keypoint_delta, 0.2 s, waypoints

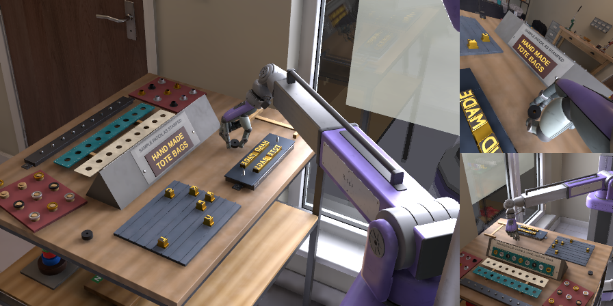R 25 999 1561, 2 98 -20, -99 4 11, 19, tips 15 29 121, 24 64 123, 7 62 122, -8 29 64, -17 31 56. Base. Camera 1021, 1 55 83, 100 -1 0

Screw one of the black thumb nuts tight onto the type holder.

R500504500484501501514500498t502513496i499493498m500496498r500500498l501500501 B500500500
